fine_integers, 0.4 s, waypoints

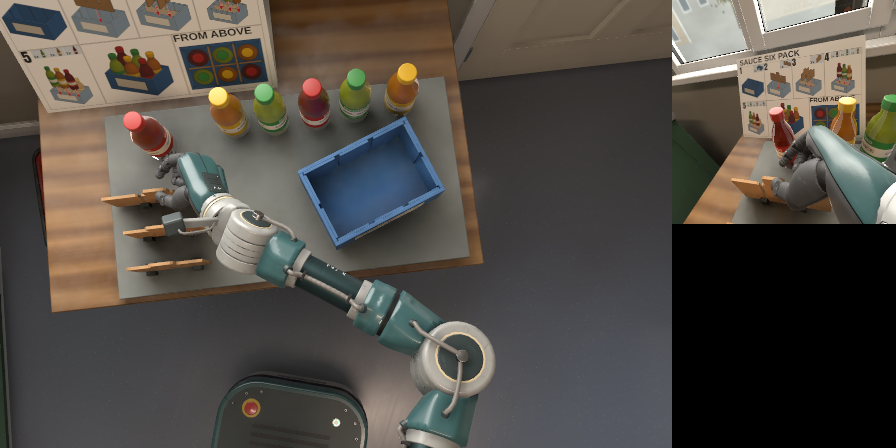R 575 241 137, -14 72 -68, 98 18 -1, 9, tips 15 30 124, 16 64 125, 6 43 74, -10 40 66, -21 39 59. Base. Camera 451 -65 1155, 10 2 -99, 16 -99 0
57475,24057,13697,-15582,-18599,-6614,914,1522,2954,12399,1560,6389,12518,623,4347,7390,-961,3999,6581,-2127,3917,5949,0,0,0

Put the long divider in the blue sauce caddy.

56687,25035,11903,-15413,-18695,-6710,562,1514,3291,12403,1554,6159,12531,609,4346,7328,-964,4002,6597,-2151,3915,5932,0,-8,0
